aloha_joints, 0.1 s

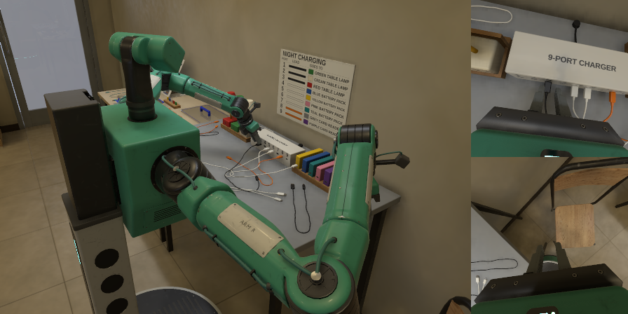R joints 122 90 -101 125 -91 102 -112, 427 -485 217, 21 -14 -97, -57 -82 0, 25. L joints 106 51 -119 103 69 -54 60, 682 296 65, 50 -1 -87, -2 -100 0, 22. Torso joints 537. Base. Camera -223 -883 723, 49 74 -45, 83 -55 1
[1.845, 0.893, -2.069, 1.801, 1.207, -0.942, 1.053, 0.20, 2.134, 1.575, -1.755, 2.184, -1.595, 1.786, -1.954, 0.23, 0.537, 0.000, 0.000, 0.000]

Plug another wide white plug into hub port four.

[1.870, 0.891, -2.047, 1.864, 1.224, -0.971, 1.038, 0.20, 2.134, 1.575, -1.756, 2.184, -1.596, 1.786, -1.955, 0.23, 0.537, 0.000, 0.000, 0.000]
